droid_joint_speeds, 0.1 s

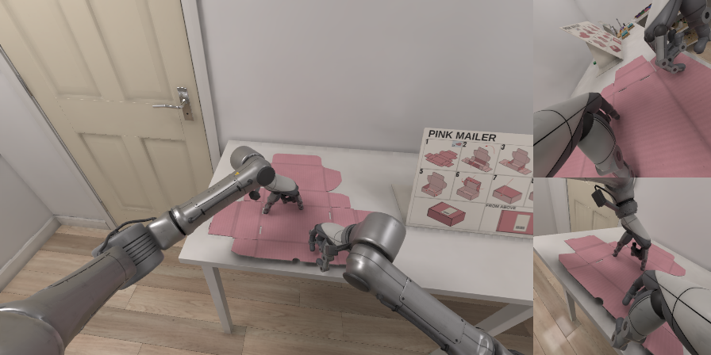R joints 21 32 -44 126 27 -80 49, 503 -72 33, -18 21 -96, 94 34 -10, 13, tips 17 33 119, 17 78 124, 6 47 80, -11 44 71. L joints 44 21 -40 84 59 -68 -25, 675 25 15, 1 0 -100, -32 95 0, 69, tips 9 8 133, 14 -108 135, 7 -47 78, -11 -44 70. Torso joints 788. Base. Camera 135 11 644, 73 10 -67, 13 -99 0

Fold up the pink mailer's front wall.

[-0.82, -0.19, -0.20, -0.29, -2.10, 1.43, -0.15, 0.80, -0.008, -0.022, 0.008, 0.000, 0.000, 0.000, 0.000, 0.000, 0.000, 0.000, 0.000, 0.000, 0.01, -0.01, 0.00, -0.03, 0.01, 0.01, -0.02, 0.35, 0.000, 0.000, 0.000, 0.000, 0.000, 0.000, 0.000, 0.000, 0.000, 0.000, 0.000, 0.000, 0.001, 0.000, 0.000, 0.00]
